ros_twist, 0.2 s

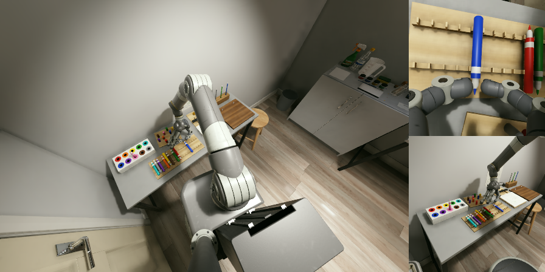R 544 57 799, -51 7 -86, -25 94 23, 9, tips 0 -17 158, 30 124 157, 0 15 160, -30 123 159. Base. Camera 3 129 1704, 48 -21 -85, -40 -92 0

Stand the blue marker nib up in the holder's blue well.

twist: {linear: {x: 0.015, y: 0.019, z: -0.071}, angular: {x: 0.00, y: 0.00, z: 0.00}}
gripper: {position: 0.009}
thumb: {thumb_x: 0.000, thumb_y: 0.000, thumb_z: 0.000}
index: {index_x: 0.000, index_y: 0.000, index_z: 0.000}
middle: {middle_x: 0.000, middle_y: 0.000, middle_z: 0.000}
ring: {ring_x: 0.000, ring_y: 0.000, ring_z: 0.000}
cmd_vel: {linear: {x: 0.000, y: 0.000}, angular: {z: 0.00}}
